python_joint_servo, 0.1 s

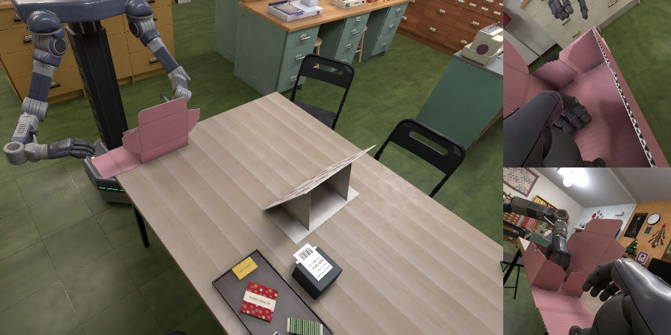R joints 61 40 -41 57 108 -96 -82, 493 -292 64, 18 71 -68, 39 59 71, 50, tips 15 14 124, 21 79 126, 4 79 125, -13 79 122, -27 82 109. L joints 14 51 -46 64 64 -79 -53, 551 22 17, 0 0 -100, -17 99 0, 51, tips 15 -14 124, 21 -81 125, 4 -79 125, -13 -80 121, -27 -82 110. Torso joints 466. Base. Camera 1569 -466 992, -47 52 -71, 66 74 11
right.servo_j([1.072, 0.704, -0.717, 0.991, 1.891, -1.668, -1.424])
right.gripper.move(0.050)
right.move_thumb(0.015, 0.014, 0.124)
right.move_index(0.021, 0.079, 0.126)
right.move_middle(0.004, 0.079, 0.125)
right.move_ring(-0.013, 0.079, 0.122)
right.move_little(-0.027, 0.082, 0.109)
left.servo_j([0.252, 0.882, -0.798, 1.124, 1.117, -1.384, -0.929])
left.gripper.move(0.051)
left.move_thumb(0.015, -0.014, 0.124)
left.move_index(0.021, -0.081, 0.125)
left.move_middle(0.004, -0.079, 0.125)
left.move_ring(-0.013, -0.080, 0.121)
left.move_little(-0.027, -0.082, 0.110)
torso.move(0.466)
base.move(0.000, 0.000, 0.000)

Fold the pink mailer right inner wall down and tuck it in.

right.servo_j([1.034, 0.757, -0.705, 0.878, 1.899, -1.746, -1.621])
right.move_thumb(0.015, 0.015, 0.124)
right.move_index(0.021, 0.078, 0.125)
right.move_little(-0.027, 0.081, 0.109)
left.servo_j([0.253, 0.866, -0.802, 1.106, 1.115, -1.371, -0.950])
left.gripper.move(0.036)
left.move_thumb(0.015, -0.019, 0.124)
left.move_index(0.021, -0.079, 0.125)
left.move_little(-0.027, -0.081, 0.110)
